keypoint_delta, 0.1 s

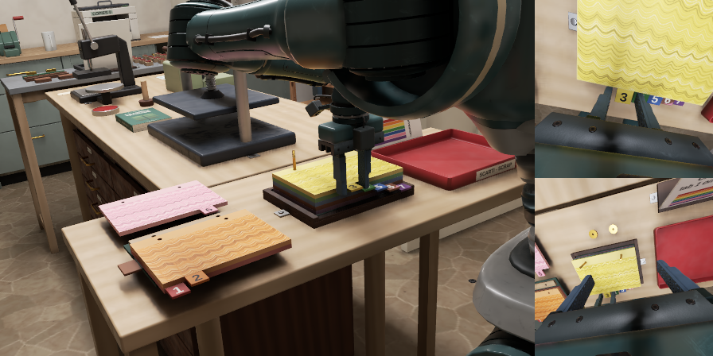R 134 216 1094, 0 100 1, 86 0 52, 110. L 127 362 908, 0 100 0, 86 0 50, 40. Base. Camera 423, -3 35 94, 100 8 0

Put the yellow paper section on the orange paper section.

R500500500 L501500500498499500498499500 B500500500
